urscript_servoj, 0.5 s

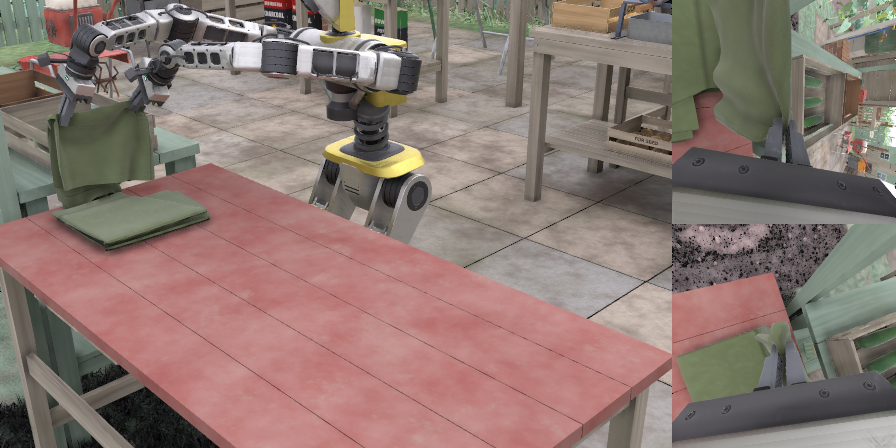R joints 110 21 -118 44 94 -78 24, 668 -300 1054, 33 -31 -89, -10 -95 29, 7. L joints 104 -17 -99 55 109 -39 63, 478 -300 1053, 23 -71 -67, -22 -70 67, 7. Torso joints 386. Base. Camera 1433 1597 1609, -59 -70 -40, -75 66 -3
servoj([1.9249, 0.3603, -2.0576, 0.7639, 1.6346, -1.3590, 0.4196]) # right
rq_move(239) # right
servoj([1.8090, -0.3054, -1.7306, 0.9676, 1.9091, -0.6735, 1.1030]) # left
rq_move(239) # left
set_torso([0.386])
set_base([0.000, 0.000, 0.0000])

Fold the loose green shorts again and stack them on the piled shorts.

servoj([1.8976, 0.3590, -2.1066, 0.8362, 1.6368, -1.2835, 0.5051]) # right
rq_move(243) # right
servoj([1.7755, -0.2589, -1.7918, 1.0564, 1.8646, -0.6052, 1.1478]) # left
rq_move(241) # left
